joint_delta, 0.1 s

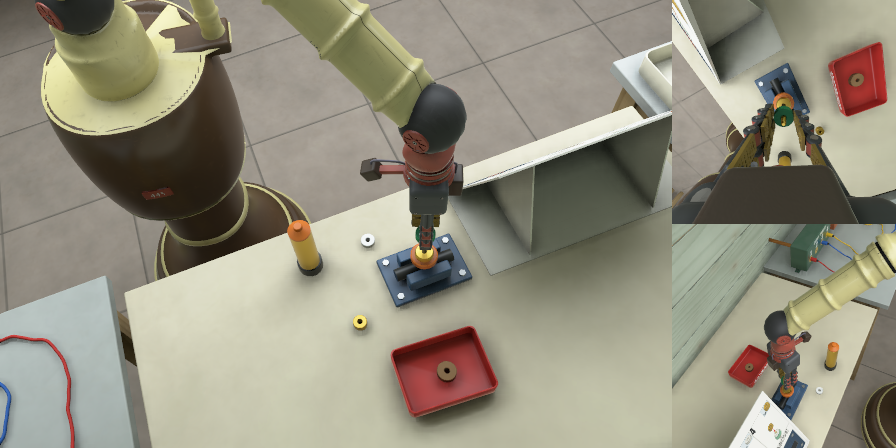R joints -48 31 26 70 0 53 -29, 492 505 159, 0 0 -100, 97 -24 0, 31. Torso joints 246. Camera 932 381 995, -50 -2 -87, 16 98 -11

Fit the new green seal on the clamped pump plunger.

R500499501501500498500496
